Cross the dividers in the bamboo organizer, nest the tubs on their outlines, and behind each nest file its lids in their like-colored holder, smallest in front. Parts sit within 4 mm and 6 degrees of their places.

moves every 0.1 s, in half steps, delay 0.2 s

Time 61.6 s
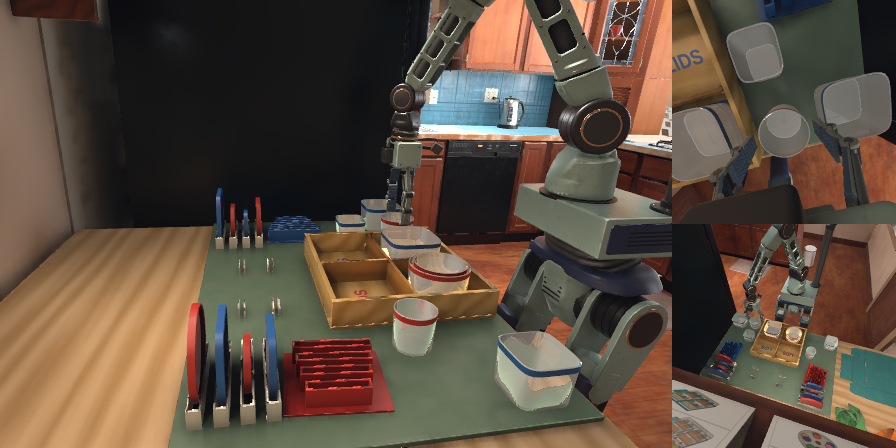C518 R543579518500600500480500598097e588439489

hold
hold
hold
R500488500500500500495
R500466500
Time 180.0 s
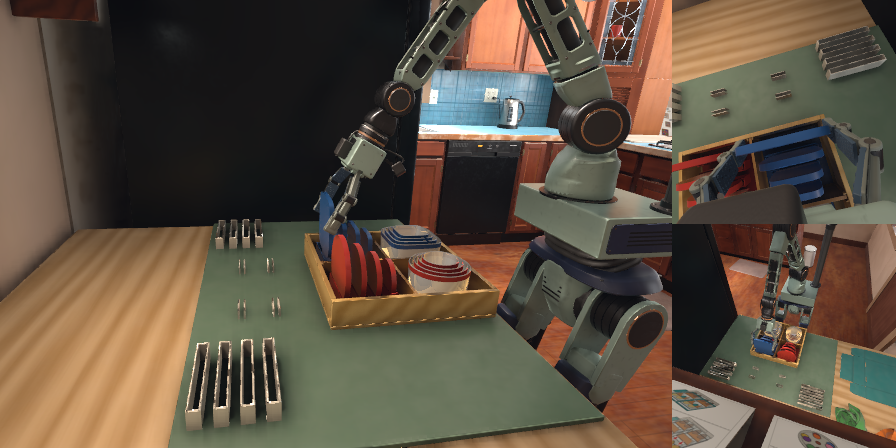C518 R497570470454588491480500598122e585440485

R500514500
R500524500
R500530500
R500530500500502500500
R500524500
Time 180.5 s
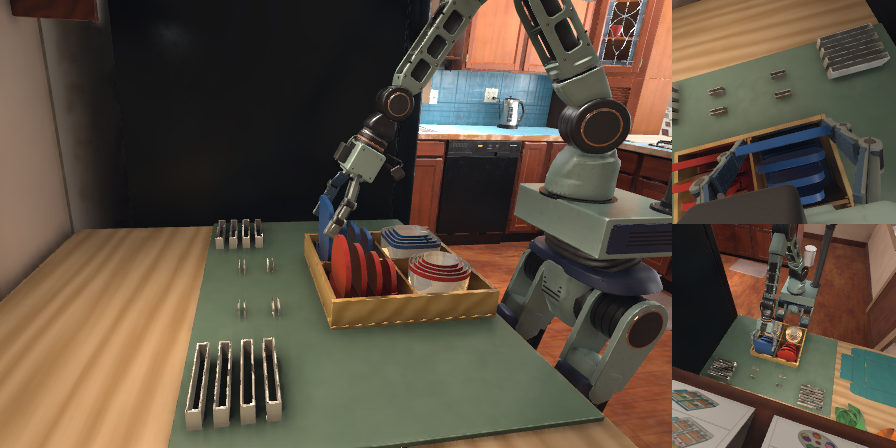C518 R497574470454588491479500598122e581442485

R500514500
hold
hold
R500500500500500500516
hold
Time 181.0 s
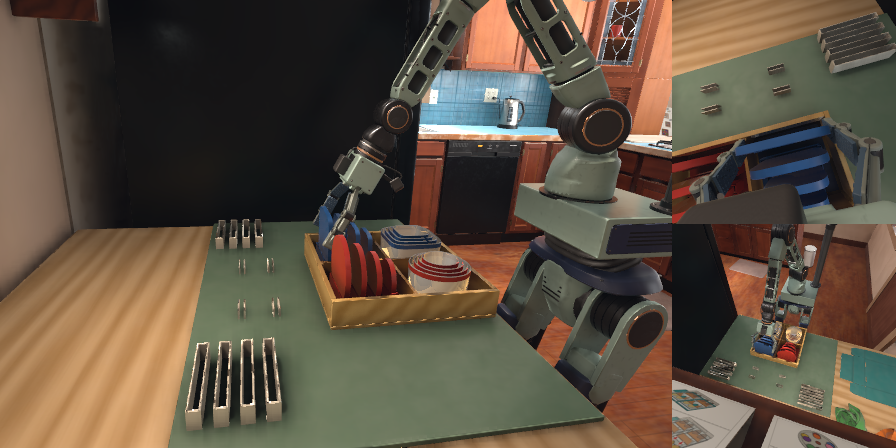C518 R497578470454588491480500598122e579444484

hold
hold
R500496500
R500476500
R500452500
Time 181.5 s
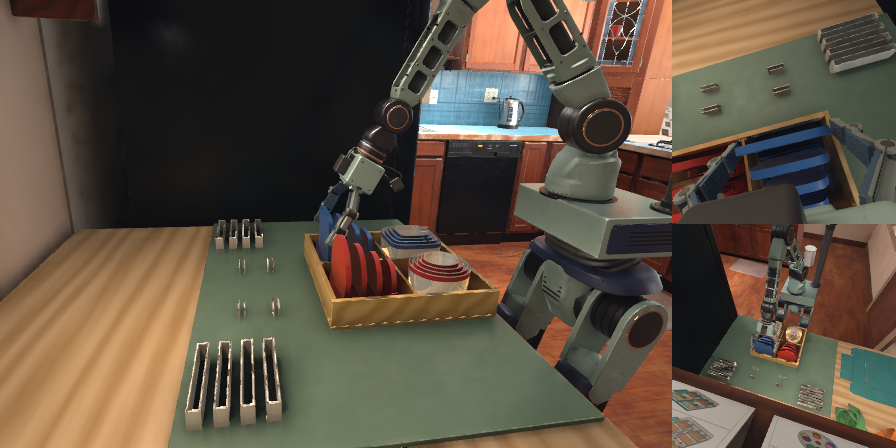C518 R497578470454588491480500598138e579443484

R500418500
R502394500500500498500
R517390496501500494500
R536400491502500488500
R565416485503500480500
